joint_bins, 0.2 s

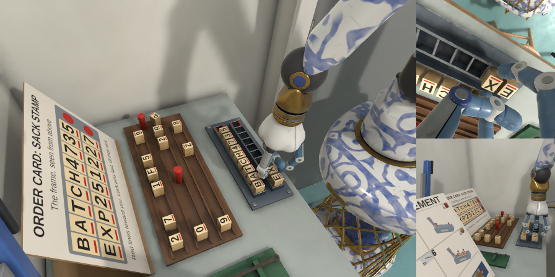R joints -27 17 -47 146 34 22 -137, 324 -76 44, 5 -1 -100, 3 100 -1, 36, tips 0 29 102, 22 12 146, -21 12 146. Torso joints 549. Base. Camera 627 233 568, -29 -62 -73, -91 42 1

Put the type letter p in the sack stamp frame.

109 118 104 121 100 142 154 64 128 128 128 128 128 128 128 128 128 128 128 128 128
